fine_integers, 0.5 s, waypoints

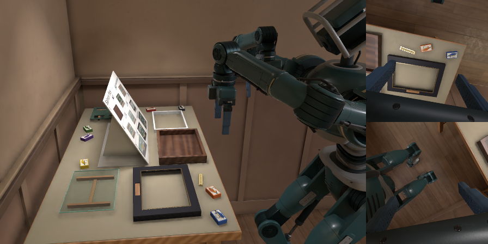R 255 -97 275, -6 18 -98, 94 -33 -11, 110. L 463 128 263, 0 0 -100, 0 100 0, 110. Base. Camera 662 1007 648, -8 -91 -40, -100 9 2
25492,-9656,27519,-24249,-17028,-799,11000,46342,12771,26255,18,-31413,5,11000,0,0,0

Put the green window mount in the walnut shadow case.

27184,-12917,22964,-22214,-21976,-159,11000,46357,12761,26295,18,-31419,1,11000,51,0,0
